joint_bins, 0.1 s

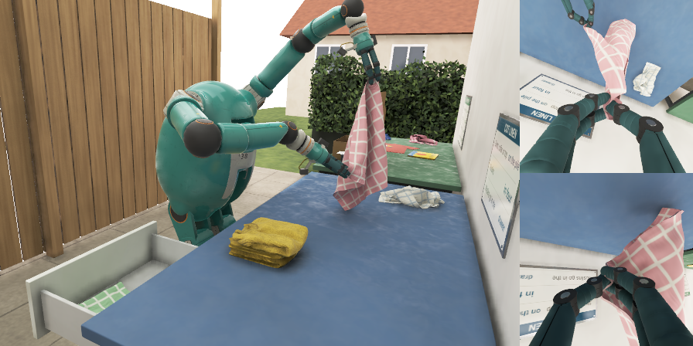R joints 72 62 -63 123 34 -50 -32, 538 -65 1014, 71 48 -52, -57 82 -3, 0, tips 0 -2 145, 12 0 146, -12 3 147. L joints 147 39 -112 58 -54 84 153, 566 70 1305, 40 2 -92, -34 93 -13, 0, tips 0 7 145, 12 -2 147, -12 -4 144. Torso joints 477. Base. Camera 780 -1163 1290, -43 86 -26, 89 46 4

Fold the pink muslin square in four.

129 130 128 128 131 129 126 0 128 128 128 128 128 128 128 128 128 128 128 128 128 128 128 128 0 128 128 128 128 128 128 128 128 128 128 128 128 128
